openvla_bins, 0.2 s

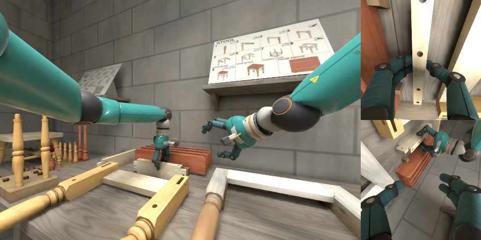R 113 73 445, -42 36 83, -46 -88 15, 73, tips 0 -46 145, 12 44 147, -12 45 147. L -92 210 609, -8 99 12, -41 7 -91, 16, tips 0 15 144, 12 -18 146, -12 -18 146. Base. Head 34 1. Camera 958, 0 -100 -2

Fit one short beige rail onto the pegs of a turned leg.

128 128 128 128 128 128 149 128 128 128 128 128 128 128 128 128 128 121 128 128 128 128 2 128 128 128 128 128 128 128 128 128 128 128 128 128 128
